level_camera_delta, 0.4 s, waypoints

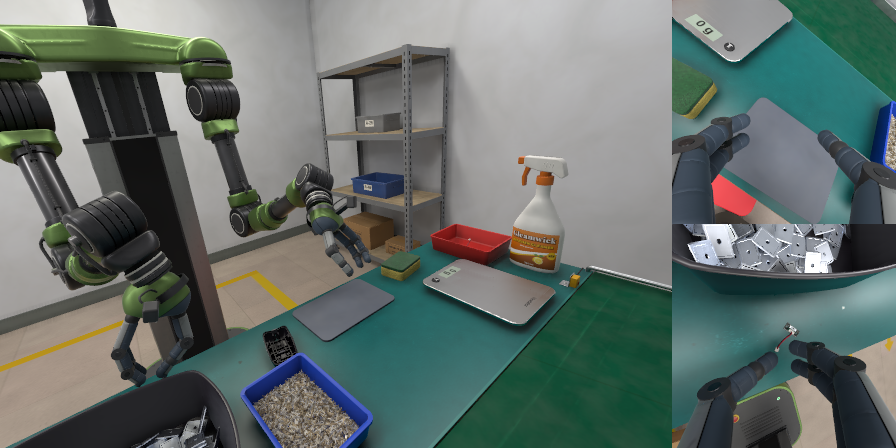R -320 341 365, -18 93 -33, -84 -31 -44, 12, tips 0 -15 145, 12 14 147, -12 14 147. L 14 299 584, 49 77 -41, -38 -23 -90, 73, tips 0 46 146, 12 -44 147, -12 -45 146. Camera 390, -3 33 94, 100 9 0

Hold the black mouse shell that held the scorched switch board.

R500500500500500500501t500500500i500500500m500500500 L381504429505552476501t500500500i500500500m500500500
